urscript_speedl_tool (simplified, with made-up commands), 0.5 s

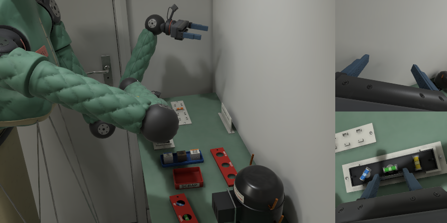R -102 957 1588, 42 91 6, 14 0 -99, 59. L 113 612 1756, 94 11 -31, -31 -3 -95, 110. Camera 986, -2 49 87, 100 5 0

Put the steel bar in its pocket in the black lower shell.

right: speedl(in_tool([0.011, 0.003, -0.019, -0.01, -0.01, 0.01]), a=5)
right: rq_move(100)
left: speedl(in_tool([0.000, -0.001, 0.001, 0.00, 0.00, 0.00]), a=5)
left: rq_move(0)
